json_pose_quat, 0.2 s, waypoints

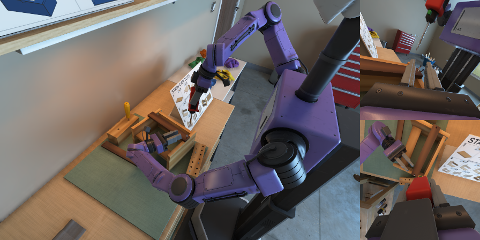R 422 8 376, 24 10 -97, 40 -92 0, 46. L 448 77 184, -58 -81 10, -78 58 24, 24. Base. Camera 218 633 874, 27 -66 -70, -89 -45 9
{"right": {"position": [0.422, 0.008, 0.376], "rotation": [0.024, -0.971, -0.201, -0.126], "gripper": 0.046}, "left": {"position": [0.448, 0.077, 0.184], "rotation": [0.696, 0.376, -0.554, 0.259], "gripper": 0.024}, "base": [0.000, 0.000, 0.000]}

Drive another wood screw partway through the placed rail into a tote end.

{"right": {"position": [0.413, 0.044, 0.371], "rotation": [0.033, -0.965, -0.225, -0.128], "gripper": 0.036}, "left": {"position": [0.464, 0.080, 0.180], "rotation": [0.719, 0.441, -0.492, 0.215]}}
